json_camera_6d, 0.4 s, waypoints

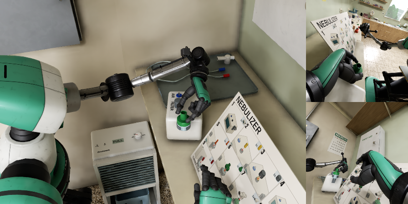R 123 198 809, -5 -41 91, 21 -89 -39, 29, tips 15 17 124, 15 77 125, 6 44 74, -10 40 66, -21 39 60. L 103 43 1038, -59 80 9, -56 -49 67, 23, tips 15 -21 124, 15 -73 125, 7 -43 72, -10 -41 62, -21 -40 56. Base. Camera 867, -7 -77 -64
{"right": {"position": [0.123, 0.198, 0.809], "rotation": [-0.976, -0.173, -0.132, 0.212, -0.894, -0.394], "gripper": 0.029, "thumb": [0.015, 0.017, 0.124], "index": [0.015, 0.077, 0.125], "middle": [0.006, 0.044, 0.074], "ring": [-0.010, 0.040, 0.066], "little": [-0.021, 0.039, 0.060]}, "left": {"position": [0.103, 0.043, 1.038], "rotation": [-0.583, -0.347, -0.735, -0.555, -0.490, 0.672], "gripper": 0.023, "thumb": [0.015, -0.021, 0.124], "index": [0.015, -0.073, 0.125], "middle": [0.007, -0.043, 0.072], "ring": [-0.010, -0.041, 0.062], "little": [-0.021, -0.040, 0.056]}, "base": [0.000, 0.000, 0.000]}

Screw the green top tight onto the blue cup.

{"right": {"position": [0.123, 0.198, 0.809], "rotation": [-0.976, -0.173, -0.132, 0.212, -0.894, -0.394], "gripper": 0.029, "thumb": [0.015, 0.016, 0.124], "index": [0.015, 0.076, 0.125], "middle": [0.006, 0.044, 0.075], "ring": [-0.010, 0.041, 0.066], "little": [-0.021, 0.039, 0.060]}, "left": {"position": [0.104, 0.036, 1.036], "rotation": [-0.469, -0.268, -0.842, -0.759, -0.365, 0.539], "gripper": 0.023, "thumb": [0.015, -0.021, 0.124], "index": [0.015, -0.074, 0.125], "middle": [0.007, -0.044, 0.074], "ring": [-0.010, -0.040, 0.066], "little": [-0.021, -0.039, 0.060]}, "base": [0.000, 0.000, 0.000]}
